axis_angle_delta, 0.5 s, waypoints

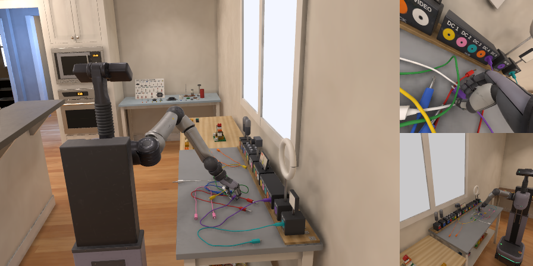R 200 -540 820, 15 -9 -99, -50 -86 0, 20, tips 12 23 104, 18 56 105, 4 55 105, -11 56 102. Base. Camera -1206 -336 1582, 96 -3 -29, -5 -100 -4

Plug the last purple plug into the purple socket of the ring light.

position: 0.4 -0.3 -0.4; rotation: 0.00 -0.05 -1.00 0.9; gripper: 2.0; thumb: 0.1 -0.1 -0.1; index: 0.0 0.0 0.0; middle: 0.0 0.0 0.0; ring: 0.0 0.1 0.0
base: 0.0 0.0 0.0
